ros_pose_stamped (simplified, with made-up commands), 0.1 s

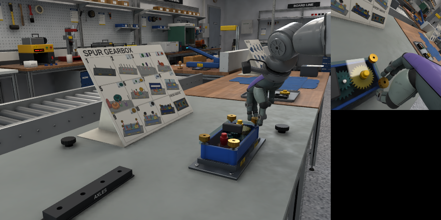R 715 -145 924, -2 0 -100, 83 -55 -1, 30, tips 15 25 122, 24 69 123, 6 69 123, -8 30 74, -18 31 65. Base. Camera 304 483 1137, 77 -59 -25, -62 -79 -2
pose: {position: {x: 0.7145, y: -0.1453, z: 0.9237}, orientation: {x: -0.881, y: -0.473, z: 0.008, w: 0.004}}
gripper: {position: 0.0296}
thumb: {thumb_x: 0.0153, thumb_y: 0.0249, thumb_z: 0.1215}
index: {index_x: 0.0242, index_y: 0.0694, index_z: 0.1227}
middle: {middle_x: 0.0062, middle_y: 0.0695, middle_z: 0.1226}
ring: {ring_x: -0.0083, ring_y: 0.0301, ring_z: 0.0739}
little: {little_x: -0.0177, little_y: 0.0311, little_z: 0.0651}
base: {forward: 0.0000, left: 0.0000, turn_left: 0.000}

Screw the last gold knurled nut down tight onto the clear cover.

pose: {position: {x: 0.7154, y: -0.1463, z: 0.9250}, orientation: {x: -0.747, y: -0.665, z: 0.000, w: 0.001}}
gripper: {position: 0.0290}
thumb: {thumb_x: 0.0152, thumb_y: 0.0247, thumb_z: 0.1218}
index: {index_x: 0.0242, index_y: 0.0694, index_z: 0.1226}
middle: {middle_x: 0.0062, middle_y: 0.0693, middle_z: 0.1226}
ring: {ring_x: -0.0082, ring_y: 0.0310, ring_z: 0.0768}
little: {little_x: -0.0177, little_y: 0.0326, little_z: 0.0679}
